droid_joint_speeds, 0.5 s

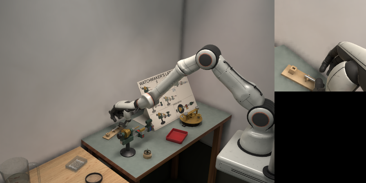R joints -8 44 96 13 -17 2, 826 124 59, 30 8 -95, 95 2 30, 8, tips 25 46 154, 25 88 156, 9 62 106, -14 57 94, -30 56 85. Torso joints 517. Camera -179 1292 978, 54 -73 -42, -81 -59 0

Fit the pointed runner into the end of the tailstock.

[0.01, 0.08, -0.06, -0.06, -0.04, 0.07, 0.94, 0.000, 0.000, 0.000, 0.000, 0.000, 0.000, 0.000, 0.000, 0.000, 0.000, 0.000, 0.000, 0.000, 0.000, 0.000, 0.000]
